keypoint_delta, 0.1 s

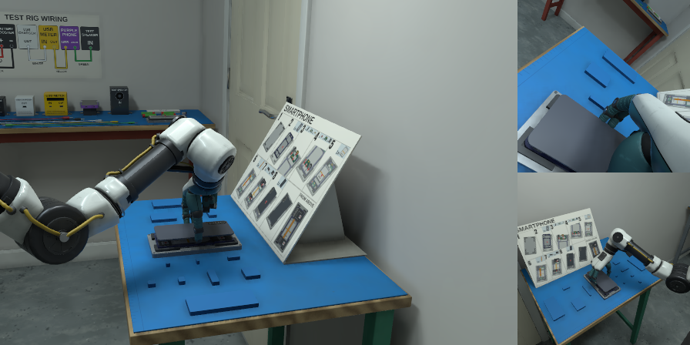R -122 442 1050, 0 100 2, -31 -2 95, 71, tips 15 2 124, 24 89 125, 6 89 125, -10 43 56, -22 42 51. Base. Camera 480, 1 28 96, 100 -4 0

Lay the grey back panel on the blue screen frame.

R500506499496499515506500487t501513500i500493500m500494500r500500500l500500500 B500500500
